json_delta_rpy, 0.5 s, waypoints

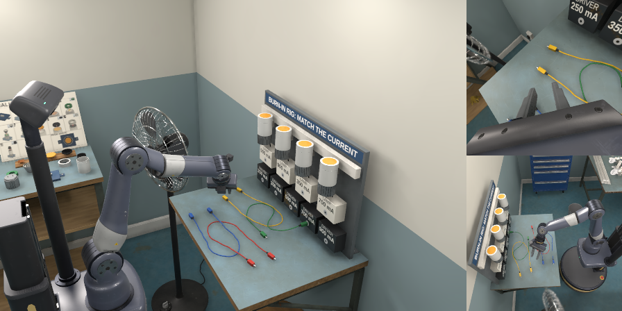R 567 153 976, 29 50 -81, 86 -50 0, 33. Base. Camera -15 -1159 1901, 38 80 -47, 90 -43 -1

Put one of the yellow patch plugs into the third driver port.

{"arm": {"position": {"x": 47.0, "y": 59.8, "z": -1.8}, "rotation": {"roll": -3.5, "pitch": 2.2, "yaw": 24.9}}, "base": {"forward": -0.1, "left": 0.0, "turn_left": 0.0}}
